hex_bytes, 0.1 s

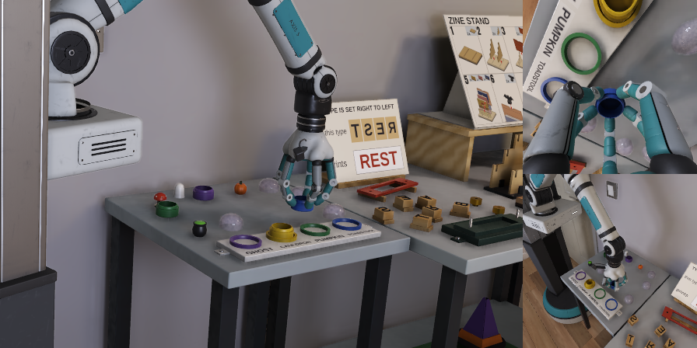R 130 522 1763, -1 100 0, -36 0 93, 42, tips 0 -28 147, 28 -9 146, 17 24 146, -17 24 146, -27 -9 146. Base. Camera 1427, 2 26 97, 100 -8 0

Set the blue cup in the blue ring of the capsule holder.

71B7497FF800800800D39800800800800800800800800800800800800800800800800800800
